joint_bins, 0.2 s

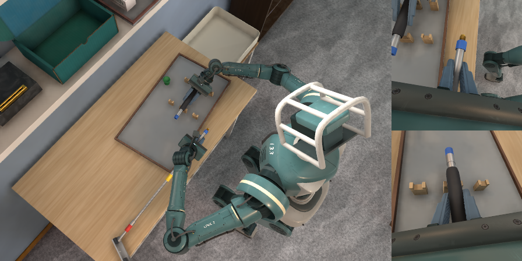R joints 54 28 -57 73 -82 58 -82, 566 -33 56, 12 79 -60, 93 12 34, 24. L joints 61 63 -75 122 -80 45 -47, 389 101 106, 11 -75 -66, -99 -2 -14, 12. Torso joints 296. Base. Camera 149 535 1420, 20 -32 -93, -78 -62 5

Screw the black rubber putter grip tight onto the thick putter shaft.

130 142 127 155 122 126 150 0 128 128 128 128 128 128 128 0 128 128 128 128
